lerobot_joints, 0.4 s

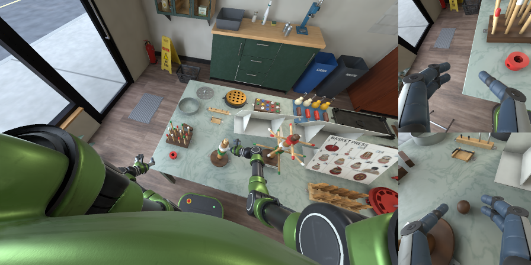R joints 8 6 61 63 -75 11, 574 -133 84, 67 36 -65, 48 -88 0, 60, tips 0 -39 145, 12 38 147, -12 38 146. L joints 70 -20 99 45 -95 -2, 326 427 131, 71 23 -66, 7 -96 -26, 52, tips 0 35 145, 12 -34 147, -12 -34 146. Torso joints 840. Base. Camera 97 13 1009, 49 10 -86, 20 -98 0
{"right_j1.pos": 8.3, "right_j2.pos": 6.4, "right_j3.pos": 61.4, "right_j4.pos": 63.5, "right_j5.pos": -74.9, "right_j6.pos": 11.4, "right_grip.pos": 48, "right_thumb_x.pos": 0.0, "right_thumb_y.pos": -39.2, "right_thumb_z.pos": 145.0, "right_index_x.pos": 11.5, "right_index_y.pos": 38.2, "right_index_z.pos": 146.9, "right_middle_x.pos": -11.5, "right_middle_y.pos": 37.9, "right_middle_z.pos": 146.2, "left_j1.pos": 70.2, "left_j2.pos": -19.9, "left_j3.pos": 99.4, "left_j4.pos": 45.1, "left_j5.pos": -95.2, "left_j6.pos": -1.7, "left_grip.pos": 41, "left_thumb_x.pos": 0.0, "left_thumb_y.pos": 35.2, "left_thumb_z.pos": 145.2, "left_index_x.pos": 11.5, "left_index_y.pos": -34.3, "left_index_z.pos": 146.9, "left_middle_x.pos": -11.5, "left_middle_y.pos": -33.7, "left_middle_z.pos": 146.1, "t1.pos": 839.5, "forward.pos": 0.0, "left.pos": 0.0, "turn_left.pos": 0.0}

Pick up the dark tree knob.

{"right_j1.pos": 8.4, "right_j2.pos": 7.2, "right_j3.pos": 59.3, "right_j4.pos": 63.9, "right_j5.pos": -75.1, "right_j6.pos": 9.5, "right_grip.pos": 48, "right_thumb_x.pos": 0.0, "right_thumb_y.pos": -39.4, "right_thumb_z.pos": 145.0, "right_index_x.pos": 11.5, "right_index_y.pos": 38.1, "right_index_z.pos": 146.9, "right_middle_x.pos": -11.5, "right_middle_y.pos": 38.2, "right_middle_z.pos": 146.3, "left_j1.pos": 70.3, "left_j2.pos": -19.9, "left_j3.pos": 99.5, "left_j4.pos": 45.1, "left_j5.pos": -95.3, "left_j6.pos": -1.8, "left_grip.pos": 41, "left_thumb_x.pos": 0.0, "left_thumb_y.pos": 34.4, "left_thumb_z.pos": 145.4, "left_index_x.pos": 11.5, "left_index_y.pos": -34.2, "left_index_z.pos": 147.0, "left_middle_x.pos": -11.5, "left_middle_y.pos": -33.9, "left_middle_z.pos": 146.1, "t1.pos": 839.5, "forward.pos": 0.0, "left.pos": 0.0, "turn_left.pos": 0.0}
